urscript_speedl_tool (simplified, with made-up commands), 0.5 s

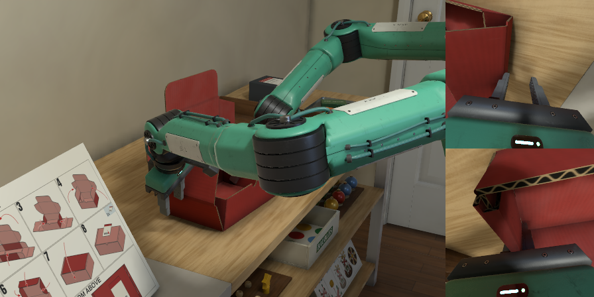R 48 639 1515, -39 89 25, -55 0 -83, 10. L -98 589 1253, -1 90 43, -51 36 -78, 42. Base. Camera 664, 1 35 94, 100 -2 0

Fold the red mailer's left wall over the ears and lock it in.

right: speedl(in_tool([0.000, 0.000, 0.000, 0.00, 0.00, 0.00]), a=5)
right: rq_move(234)
left: speedl(in_tool([-0.039, -0.073, 0.006, 0.44, -0.41, -0.16]), a=5)
left: rq_move(158)
set_base([0.000, 0.000, 0.000])
